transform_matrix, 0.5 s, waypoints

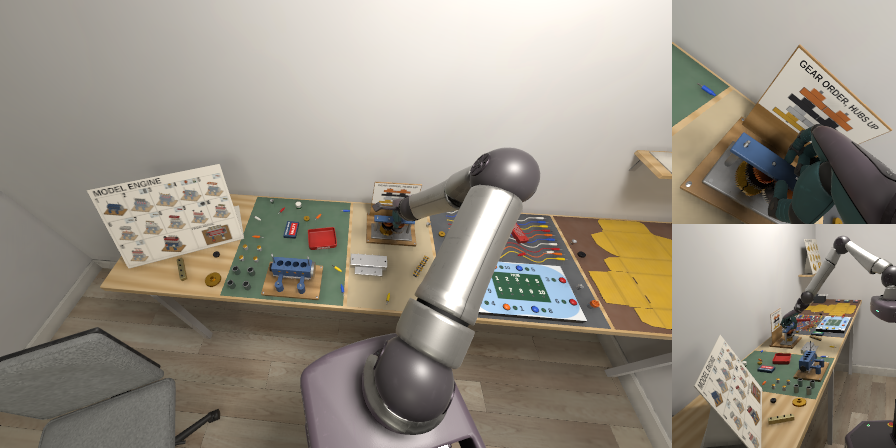R 592 -250 86, 2 -1 -100, 94 -34 2, 13, tips 17 26 106, 17 65 107, 6 44 70, -10 40 62, -21 39 57. Base. Camera 16 133 879, 61 -16 -78, -25 -97 0
matrix: 0.345 0.938 0.020 0.592 0.939 -0.345 -0.005 -0.250 0.002 0.020 -1.000 0.086; gripper: 0.013; thumb: 0.017 0.026 0.106; index: 0.017 0.065 0.107; middle: 0.006 0.044 0.070; ring: -0.010 0.040 0.062; little: -0.021 0.039 0.057
base: 0.000 0.000 0.000

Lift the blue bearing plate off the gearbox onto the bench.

matrix: 0.337 0.941 0.021 0.592 0.942 -0.337 -0.006 -0.250 0.002 0.021 -1.000 0.108; gripper: 0.000; thumb: 0.017 0.033 0.104; index: 0.018 0.058 0.104; middle: 0.006 0.044 0.065; ring: -0.010 0.040 0.058; little: -0.021 0.039 0.053
